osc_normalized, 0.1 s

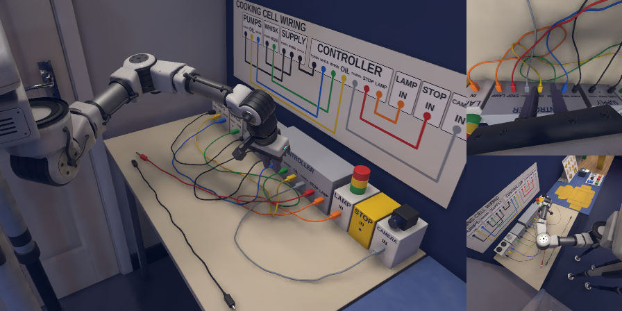R 761 -89 120, 34 12 -93, -34 94 0, 24. Base. Camera 237 -749 715, 43 71 -56, 86 -52 0

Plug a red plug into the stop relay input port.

[-0.067, 0.106, -0.003, -0.009, 0.007, 0.112, 0.57, 0.000, 0.000, 0.000]
